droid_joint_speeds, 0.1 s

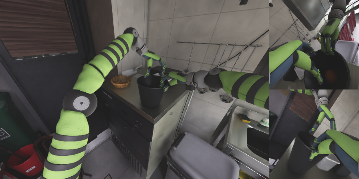R joints -21 -10 -9 111 32 26 -59, 556 -166 163, 42 32 -85, 68 51 53, 2, tips 15 28 147, 24 45 144, 6 46 143. L joints -25 43 27 35 -9 80 -45, 625 -107 224, 14 -11 -98, -14 98 -13, 85, tips 15 9 143, 23 -91 144, 6 -91 144. Torso joints 515. Camera 61 -1 443, 86 2 -50, 2 -100 0

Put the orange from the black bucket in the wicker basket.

[0.00, 0.00, 0.00, 0.00, 0.00, 0.00, 0.00, 1.00, 0.000, 0.000, 0.000, 0.000, 0.000, 0.000, 0.000, 0.000, 0.000, 0.16, -0.07, -0.01, 0.54, 0.03, -0.23, -0.10, 0.28, 0.000, 0.000, 0.000, 0.000, 0.000, 0.000, 0.000, 0.000, 0.000, 0.000]
